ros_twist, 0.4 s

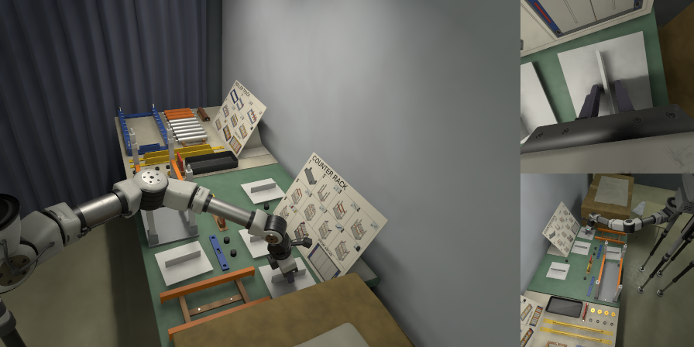R 922 36 27, 31 -2 -95, -4 -100 1, 27. Base. Camera 498 -611 908, 35 76 -55, 92 -38 6

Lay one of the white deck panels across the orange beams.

twist: {linear: {x: -0.001, y: 0.000, z: -0.001}, angular: {x: 0.00, y: -0.01, z: 0.01}}
gripper: {position: 0.000}
cmd_vel: {linear: {x: 0.000, y: 0.000}, angular: {z: 0.000}}
